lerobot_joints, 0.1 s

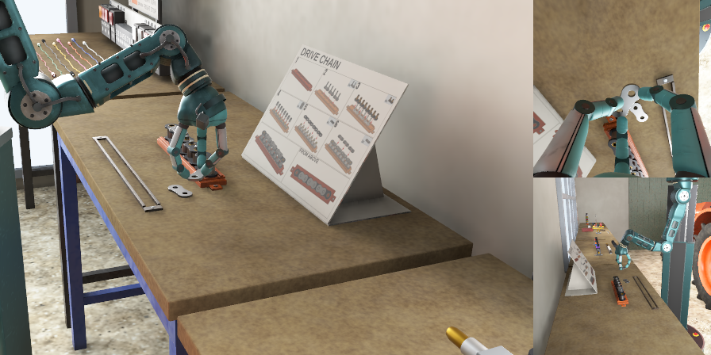R joints 63 10 107 -30 -88 -137, 206 -370 83, -1 -1 -100, 38 92 -1, 35, tips 0 -7 150, 31 18 152, -30 18 152. Torso joints 743. Base. Camera -1065 -529 551, 94 2 -35, 4 -100 4
{"j1.pos": 63.0, "j2.pos": 9.5, "j3.pos": 107.1, "j4.pos": -29.7, "j5.pos": -88.0, "j6.pos": -137.4, "grip.pos": 24, "thumb_x.pos": 0.0, "thumb_y.pos": -6.5, "thumb_z.pos": 150.3, "index_x.pos": 30.9, "index_y.pos": 17.9, "index_z.pos": 151.5, "middle_x.pos": -30.5, "middle_y.pos": 17.6, "middle_z.pos": 151.6, "t1.pos": 743.3, "forward.pos": 0.0, "left.pos": 0.0, "turn_left.pos": 0.0}

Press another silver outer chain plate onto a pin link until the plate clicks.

{"j1.pos": 57.2, "j2.pos": 11.0, "j3.pos": 106.1, "j4.pos": -25.5, "j5.pos": -85.2, "j6.pos": -143.4, "grip.pos": 14, "thumb_x.pos": 0.0, "thumb_y.pos": 1.5, "thumb_z.pos": 145.7, "index_x.pos": 16.0, "index_y.pos": 9.9, "index_z.pos": 146.5, "middle_x.pos": -17.0, "middle_y.pos": 10.1, "middle_z.pos": 147.1, "t1.pos": 743.3, "forward.pos": 0.0, "left.pos": 0.0, "turn_left.pos": 0.0}
